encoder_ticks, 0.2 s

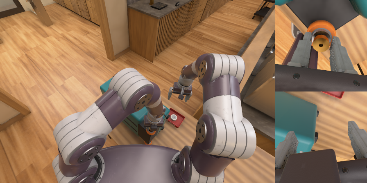R joints 9 18 41 83 0 38 1, 452 -249 384, -1 1 -100, -18 -98 0, 94. L joints -51 26 32 102 0 21 -129, 281 -81 329, -1 1 -100, 0 -100 -1, 35. Torso joints 875. Base. Camera 16 -2 1042, 60 0 -80, 0 -100 0
2147,2255,2511,2998,2051,2481,2061,94,1470,2348,2409,3207,2048,2282,575,35,875,0,0,2048

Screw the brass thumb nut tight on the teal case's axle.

2147,2255,2511,2998,2051,2481,2061,94,1471,2346,2409,3208,2051,2281,886,35,875,0,0,2048
